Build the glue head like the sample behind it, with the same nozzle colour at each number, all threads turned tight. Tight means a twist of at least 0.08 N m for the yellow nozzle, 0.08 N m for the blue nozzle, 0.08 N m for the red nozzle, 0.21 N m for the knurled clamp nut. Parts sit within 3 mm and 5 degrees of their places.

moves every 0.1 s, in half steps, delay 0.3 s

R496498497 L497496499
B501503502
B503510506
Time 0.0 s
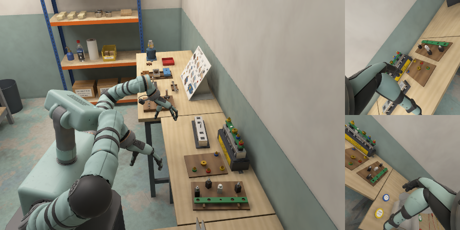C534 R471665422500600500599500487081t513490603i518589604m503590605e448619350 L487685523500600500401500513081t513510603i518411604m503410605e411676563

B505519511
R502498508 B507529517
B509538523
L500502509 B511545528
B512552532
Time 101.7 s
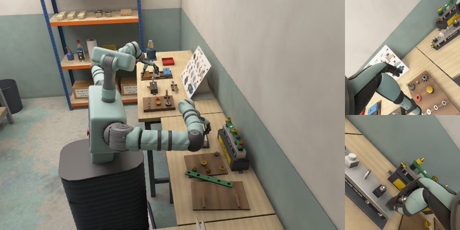C534 R538727549499600500600501505017t512525604i517554605m503554605e517681472 L461685650500600500404500474081t513510603i518411604m503410605e375676657

hold
R498498496
hold
hold
hold
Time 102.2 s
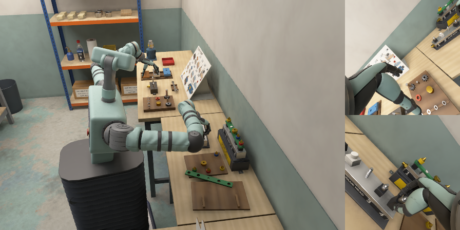C534 R538729549499600500600501505017t512525604i517554605m503554605e517682472 L461685650500600500404500474081t513510603i518411604m503410605e375676657

hold
R499500498
R499502498
R499502498
R498502496
R498502496
R499504498
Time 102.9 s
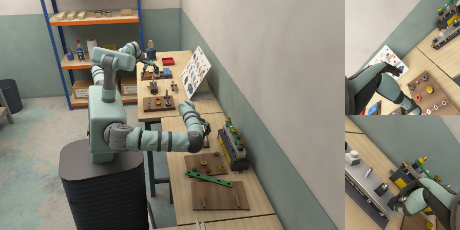C534 R538730549499600500600501505017t512525604i517554605m503554605e517683472 L461685650500600500404500474081t513510603i518411604m503410605e375676657

R497506499
R497508499
R498508496
R498506496
hold
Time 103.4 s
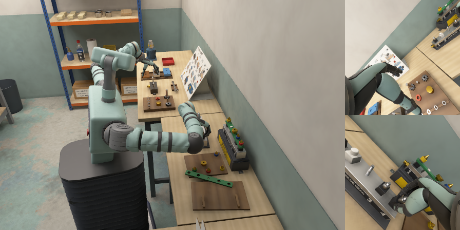C534 R538732549499600500600501505017t512525604i517554605m503554605e517684472 L461685650500600500404500474081t513510603i518411604m503410605e375676657

hold
Rt502519493i500488496m501493497
Rt501509497i500494498m501497499
R499496498500498500500t500499500i499500500m499500500
R497494499i500501500m499501500
R497490495t500499500i500502500m500502500
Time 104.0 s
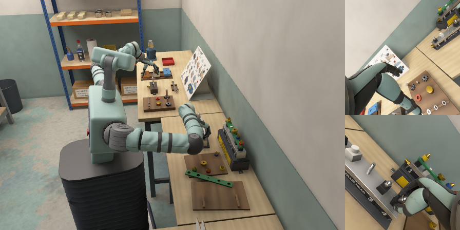C534 R538733549499600500600501505017t512525604i517554605m503554605e516685472 L461685650500600500404500474081t513510603i518411604m503410605e375676657

R499480483502498499500t500499500i500502500m500502500
R500472467502494499500t500497500i500503500m500503500
R500476434500476500500t500492500i500507500m500507500
R501486407500458500500
R503494393500450500500m501505500
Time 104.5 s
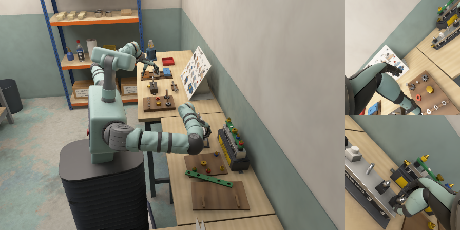C534 R538731548500600500600500507021t512523604i517557605m503556605e516684470 L461685650500600500404500474081t513510603i518411604m503410605e375676657

R502500391500448500500m501502500
R503504393500448500500
R503506393500448500500
R500506392500448500500
R500504392500448500500
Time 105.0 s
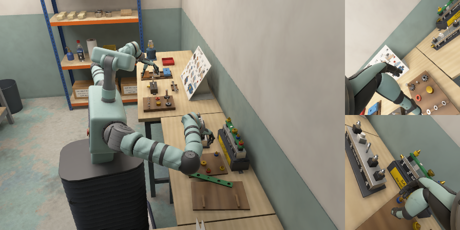C534 R539729524500600500591500542036t512515604i517564605m503564606e508684439 L461684650500600500404500474081t513510603i518411604m503410605e375676657

R503506393500448500500
R503508397500450500500
R502510415500460500500
R503512439499472498500
R500518467499484498500
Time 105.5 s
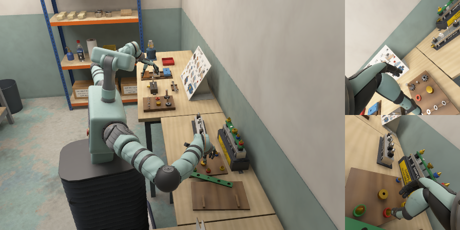C534 R539731494500600500560500580036t512515604i517564605m503564606e487675414 L461684650500600500404500474081t513510603i518411604m503410605e375676657

R499518489
R497512499
R497506499
hold
hold
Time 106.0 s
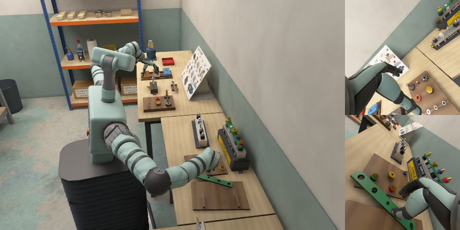C534 R540736480500600500540500592036t512515604i517564605m503564606e481673409 L461684650500600500404500474081t513510603i518411604m503410605e375676657

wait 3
R498498501
hold
R498496501
hold
hold
R497516499
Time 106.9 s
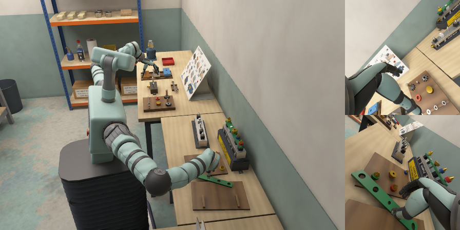C534 R540737480500600500540500592036t512515604i517564605m503564606e481674409 L461685650500600500404500474081t513510603i518411604m503410605e375676657

R497532499
R497534499
R497528499
R497518499
R497508499
